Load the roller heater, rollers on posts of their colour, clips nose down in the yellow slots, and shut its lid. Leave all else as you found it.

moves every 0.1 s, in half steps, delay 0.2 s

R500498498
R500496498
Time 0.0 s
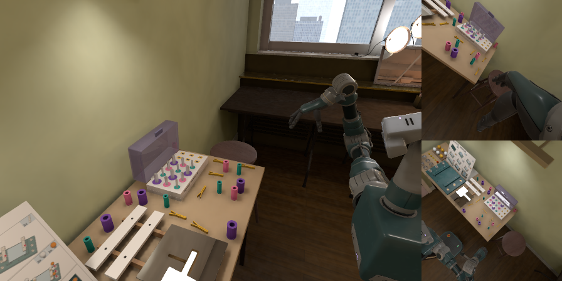C530 R609612467501600500406501534096t515488623i521606624m504606625r487607622l472604602e674631471

R500490496e504494498
R500482496e504486498
R500472496e504476498
R500466498e504470498
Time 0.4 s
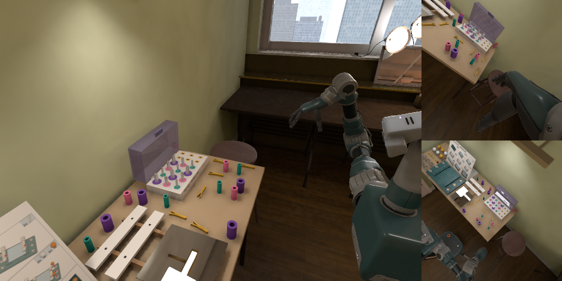C530 R609610467501600500406501534096t515488623i521606624m504606625r487607622l472604602e674629471

R500456498e502462498
R500450498e500456500
R500444496e496452502
R500450496e500456500
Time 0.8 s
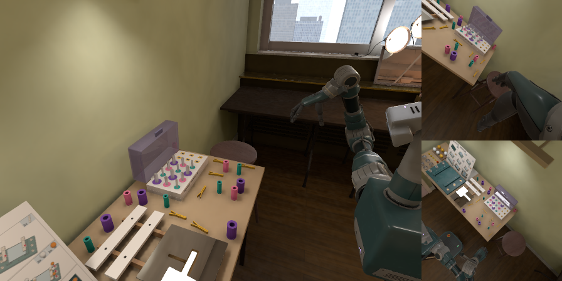C530 R609601467501600500406501534096t515488623i521606624m504606625r487607622l472604602e673621471

R500454498e502458500
R500456498e504460498
R500454498e502458498
R500458496e504460498
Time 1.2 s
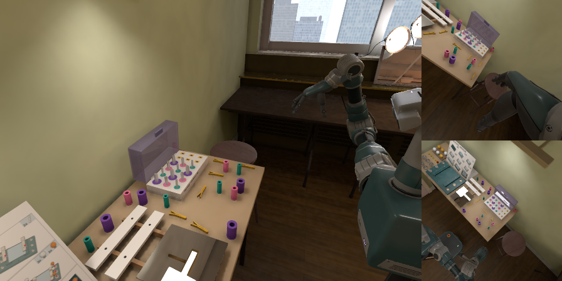C530 R609591467501600500406501534096t515488623i521606624m504606625r487607622l472604602e672611472

R500456496e504460498
R500454498e504458498
R500454498e504458498
R500454498e504460498
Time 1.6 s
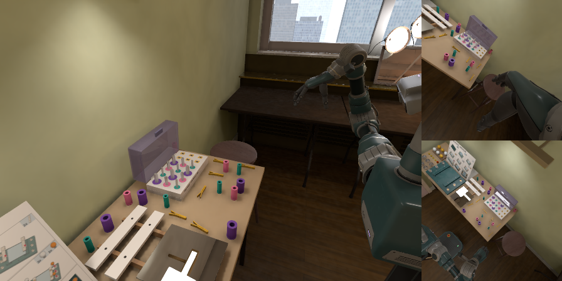C530 R609582467501600500406501534096t515488623i521606624m504606625r487607622l472604602e672602472

R500456496e504460498
R500454496e502458498
R500456496e504460498
R500458498e504462498
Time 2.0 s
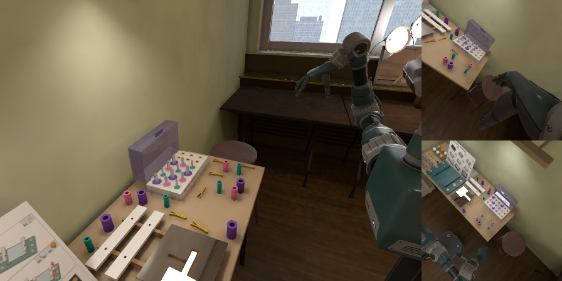C530 R609573467501600500406501534096t515488623i521606624m504606625r487607622l472604602e672593472

R500460498e504464498
R500460496e504464498
R500456496e504462498
R500454496e504460498
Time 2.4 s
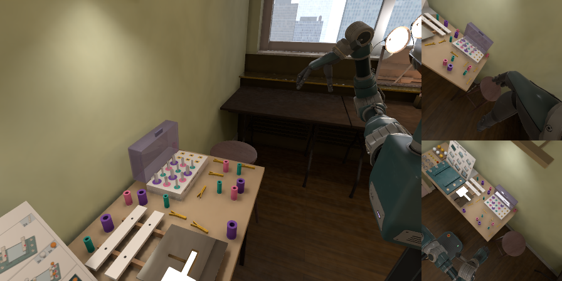C530 R609565467501600500406501534096t515488623i521606624m504606625r487607622l472604602e672584472

R500454498e504460498
R500456498e504460498
R500456496e504460498
R500456496e504460498
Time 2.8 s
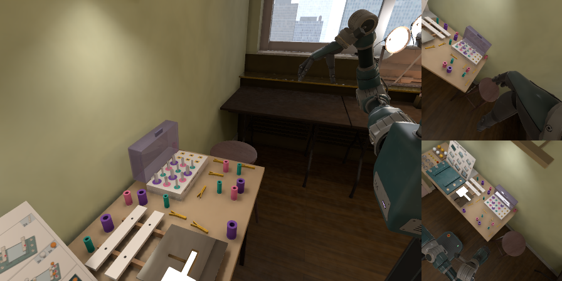C530 R609556467501600500406501534096t515488623i521606624m504606625r487607622l472604602e672575472

R500456496e504460498
R500456498e504462498
R500458496e504462498
R500460496e506464497
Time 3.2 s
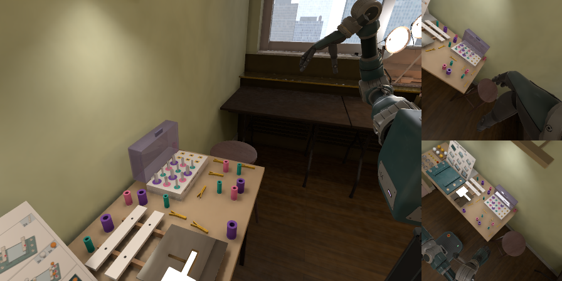C530 R609547467501600500406501534096t515488623i521606624m504606625r487607622l472604602e672566472

R500466496e511468495
R502474498e513476495
R502484498e510486497
R500492496
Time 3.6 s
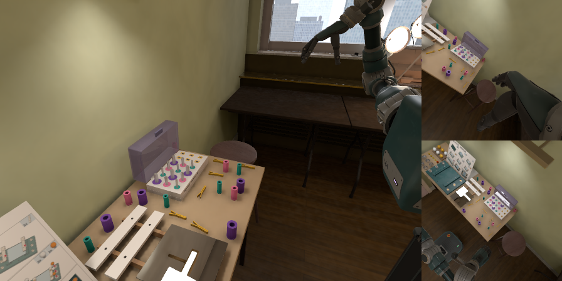C530 R609540467501600500406501534096t515488623i521606624m504606625r487607622l472604602e674559471

hold
hold
hold
hold
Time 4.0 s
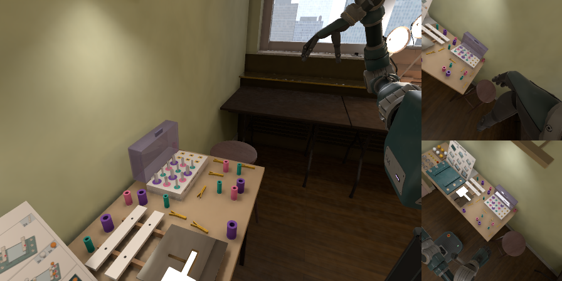C530 R609540467501600500406501534096t515488623i521606624m504606625r487607622l472604602e674558471

B505502500
B513505500
B523509500
B532513500
B541517500
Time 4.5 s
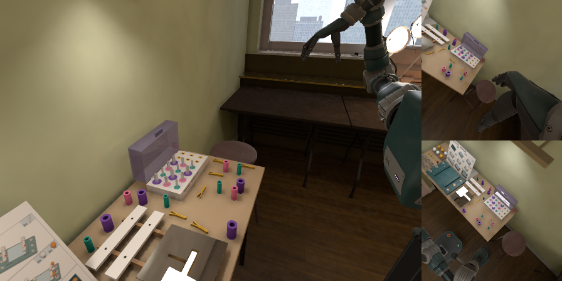C530 R607539467500600500406500535096t515488623i521606624m504606625r487607622l472604602e669558471

B548520500
B553522500
B557523500
B559524500
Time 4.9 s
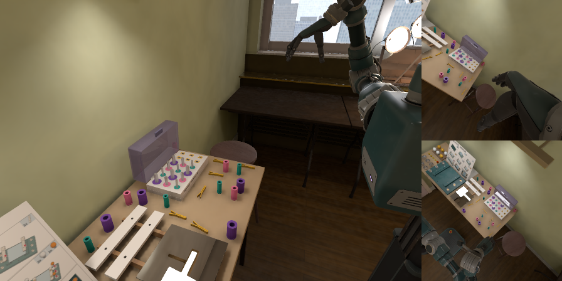C530 R587539466501600500406501534096t515488623i521606624m504606625r487607622l472604602e649558470

B560524500
B559524500
B557523500
B553521500
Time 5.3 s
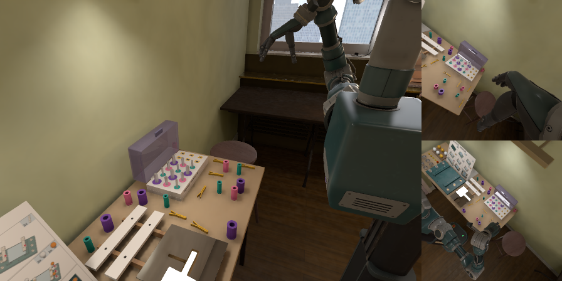C530 R561539466501600500406501534096t515488623i521606624m504606625r487607622l472604602e623558470

B548519500
B541516500
B533513500
B524510500
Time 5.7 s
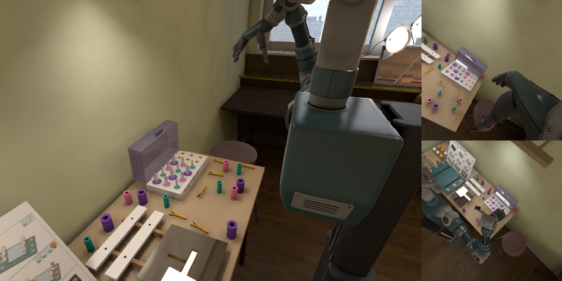C530 R538539465501600500406501534096t515488623i521606624m504606625r487607622l472604602e601558469

B514506500
hold
hold
hold
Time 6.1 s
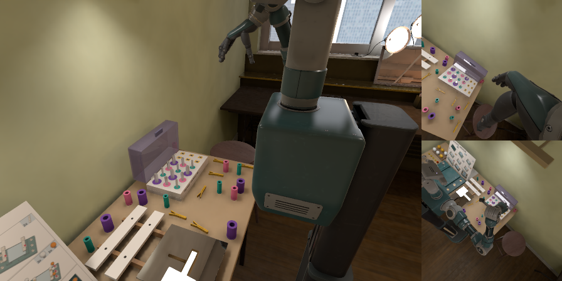C530 R528539465501600500406501534096t515488623i521606624m504606625r487607622l472604602e594558469

hold
hold
hold
hold
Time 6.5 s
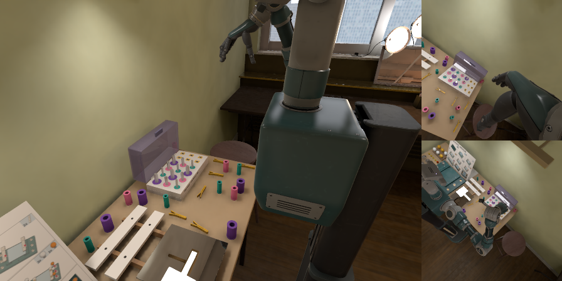C530 R529539465500600500406501534096t515488623i521606624m504606625r487607622l472604602e594558469

hold
hold
R500502498
R498510498500498498500
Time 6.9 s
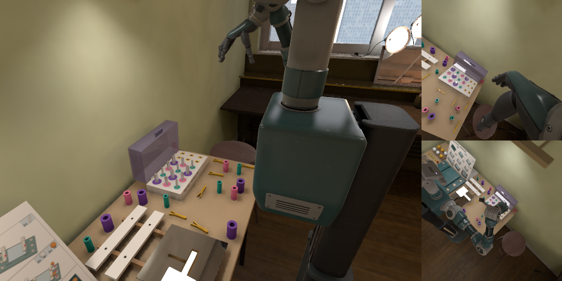C530 R529539465501600500406501534096t515488623i521606624m504606625r487607622l472604602e594558469

R496522502502496496500
R495538506505494494500
R493556507505492492500
R491572507503488490500e526540485
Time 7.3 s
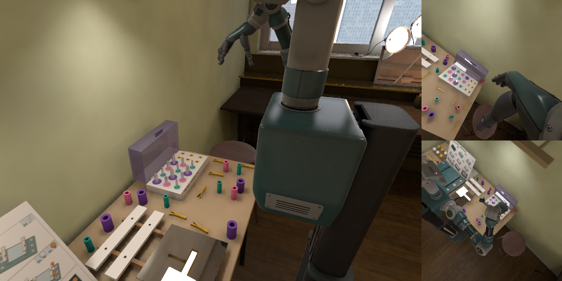C530 R528544466503600501405502532096t515488623i521606624m504606625r487607622l472604602e596560468

R490586503503484488500e528548483
R488600499503480488500e529554479
R487612490503476488500e529556475
R486618478501470492500e527564471
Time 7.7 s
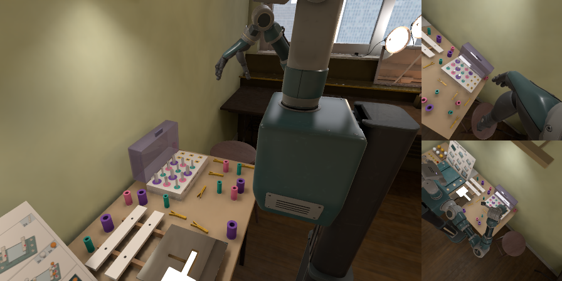C530 R526561467510599504403509522096t515488623i521606624m504606625r487607622l472604602e601568465

R486622466499466494500e528568467
R483620454496464498500e524570464
R482614442494462501500e520570462
R480606431494462503500e512568463
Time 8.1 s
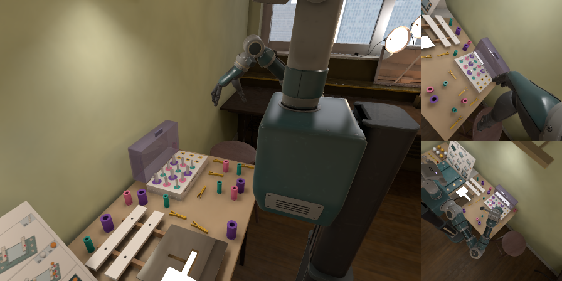C530 R524586461514599506401514499096t515488623i521606624m504606625r487607622l472604602e606581459

R478594425493462507500e510564463
R479578421493464509500e504560464
R480562423493468511500e504554464
R482548432493474511500e499544470
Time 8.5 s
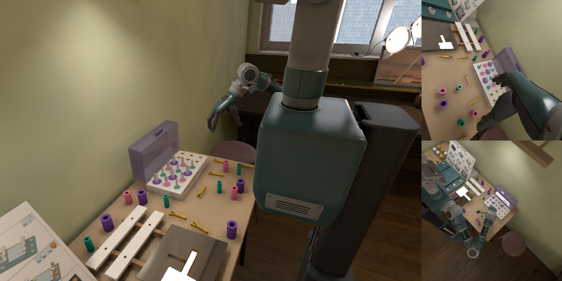C530 R519606446508600504405509472096t515488623i521606624m504606625r487607622l472604602e608593452

R486534442493480509500e503536474
R491522457495484508500e502526480
R495512473497490506500e502516486
hold
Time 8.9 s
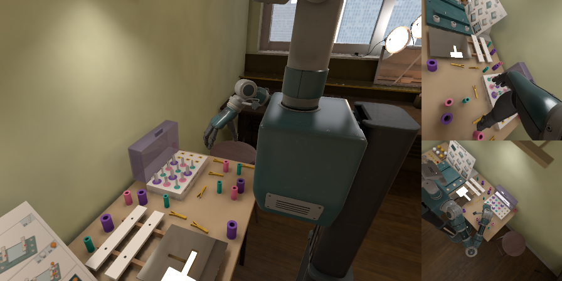C530 R516613434501600501410501457096t515488623i521606624m504606625r487607622l472604602e608600448

R498500496
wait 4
R500498496
hold
hold
hold
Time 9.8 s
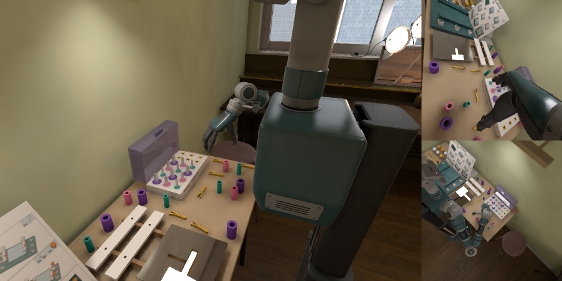C530 R516614433500600500411500455096t515488623i521606624m504606625r487607622l472604602e608601447

Rm500499500
Ri498500500m500485500r500492501l500499501
Ri496500500m500453485r500462496l502480507
Ri495500500m501446465r502438471l505448498
Rm502460454r502448450l507438471
Ri498500500m502484466r503476452l505461452
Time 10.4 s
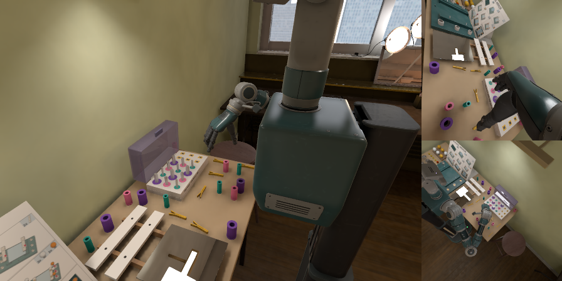C530 R516614433500600500411500455080t515488623i517606624m504560609r487564615l474578609e608601447

Rl502488465
Rm501499495l500501484
Rr500500498
R492508499t500505501i500495501l500501497
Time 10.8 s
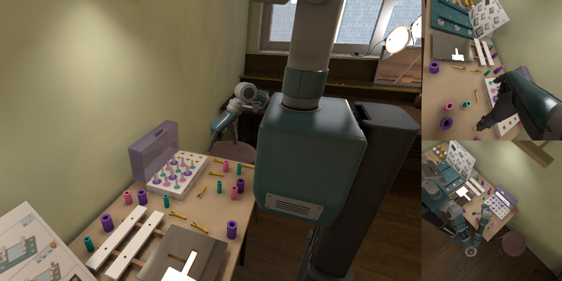C530 R516614433500600500411500455072t515488623i515605624m506544575r490540567l479538563e608601447

R481524504t500511502i500489502
R477548505t500512501i500488501
R482574502t500512500i500487500
R495592493498500500500t500510500i500489500
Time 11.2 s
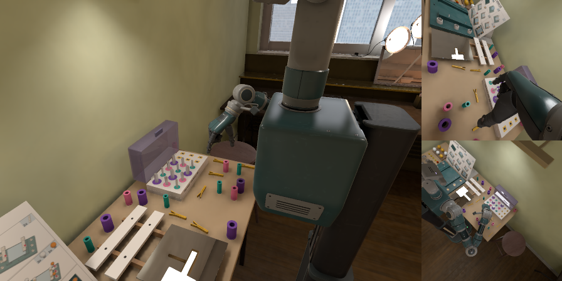C530 R513618434500600500411500455056t515498625i515595626m507544575r490540566l478539560e607601448

R507598489t500511500i500488500
R513600487t500512500i500488500
R513598487t500510500i500488500
R507586489500498502500t500509500i500495500
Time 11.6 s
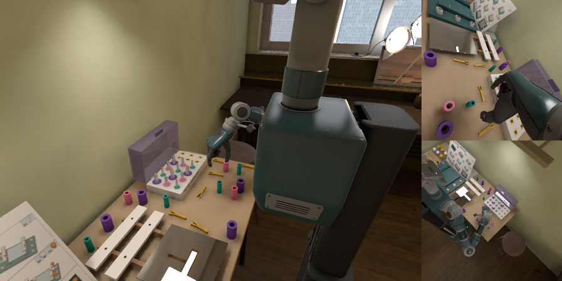C530 R513638432500600499411500455035t515512625i515579626m507544575r490540566l478539560e612606439

R499570494t500504500
R494546497t500502499i500495499m500500499r500500499l501500499
R494522499i500497500
Rt500501500i500499500
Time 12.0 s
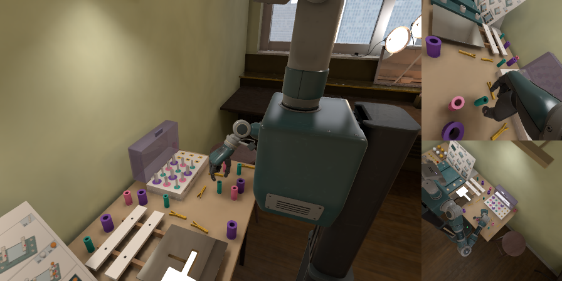C530 R514653431500600498411499455024t515519624i515573625m507544575r490540566l479539560e614610433

Rt500505500i500497500m500500499
Rt500501500i499500500m499500500
R500506498t500501500i500498500
R502518496i500502500m500500501r500500501
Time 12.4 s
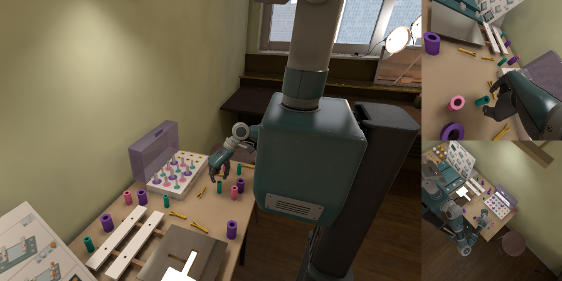C530 R513653431499600499411499455019t515522624i515569625m506544573r490540566l479539559e613610433

R502526496500502498500t500504500i500495500
R502526496
R500518498t500504500
R500510498t500504500i500495500
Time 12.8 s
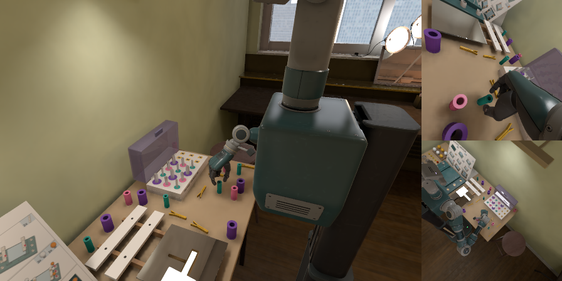C530 R514658431500600499411500455016t515524624i515567625m506544574r490540566l479539559e614611432

Ri500495500
Rt499504500i500495500
Rt500504500i501495500
Rt500502500i500497499r500500499
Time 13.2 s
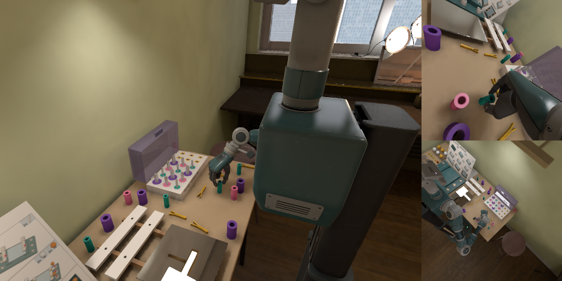C530 R514659431500600499410500455010t515528624i515562626m506544574r490540566l479539559e614611431

Rt501506498i501493497m500500498r500500498l500500499
R494490501t501510497i502489496m500500497r500500497l500500497
R487470505t501511497m500500497r500500497
R470452515502498502500t501511497m500500497r500500497l501500497
